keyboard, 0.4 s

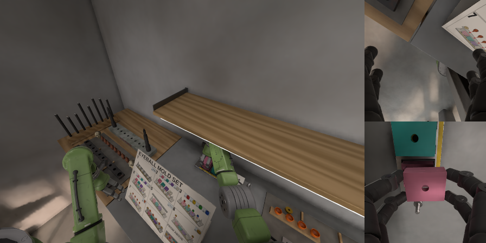R 160 666 490, 0 100 0, -58 0 -82, 53, tips 18 -35 146, 18 35 146, -18 35 146, -18 -35 146. L -353 614 276, 0 100 0, 100 0 -7, 126, tips 18 74 147, 18 -74 147, -18 -74 147, -18 74 147. Base. Camera 750, 0 59 80, 100 0 0

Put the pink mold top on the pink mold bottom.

R> d2 f9 w10 e1 x16
